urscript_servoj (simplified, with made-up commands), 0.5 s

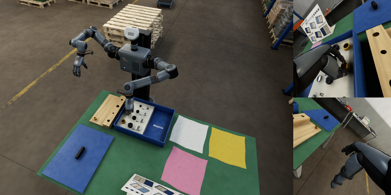R joints 80 129 -63 123 -71 63 -162, 429 -331 1059, 0 0 -100, 100 0 0, 96, tips 17 -13 122, 29 106 123, 6 107 125, -18 107 121. L joints 102 74 -104 126 63 -76 108, 571 189 912, -1 0 -100, -87 -50 1, 11, tips 17 -26 123, 25 -63 125, 6 -45 63, -14 -43 56. Torso joints 533. Base. Camera 1229 587 1985, -61 -23 -76, -38 92 3
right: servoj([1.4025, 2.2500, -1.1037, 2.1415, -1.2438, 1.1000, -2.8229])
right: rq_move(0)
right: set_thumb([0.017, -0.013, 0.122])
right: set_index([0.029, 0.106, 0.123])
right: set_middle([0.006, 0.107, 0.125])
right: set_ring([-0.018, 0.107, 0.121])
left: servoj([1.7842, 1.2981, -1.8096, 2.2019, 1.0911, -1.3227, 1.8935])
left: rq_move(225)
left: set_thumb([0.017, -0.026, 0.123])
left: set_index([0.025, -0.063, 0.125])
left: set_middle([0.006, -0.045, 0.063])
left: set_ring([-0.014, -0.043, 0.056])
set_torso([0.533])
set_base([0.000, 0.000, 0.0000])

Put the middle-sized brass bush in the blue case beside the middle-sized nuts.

right: servoj([1.4022, 2.2491, -1.1034, 2.1411, -1.2443, 1.1003, -2.8225])
left: servoj([1.7770, 1.2955, -1.8126, 2.2020, 1.0812, -1.3189, 1.8990])
left: rq_move(255)
left: set_thumb([0.018, -0.034, 0.122])
left: set_index([0.024, -0.055, 0.123])
left: set_ring([-0.013, -0.043, 0.056])
set_base([0.000, 0.000, 0.0001])
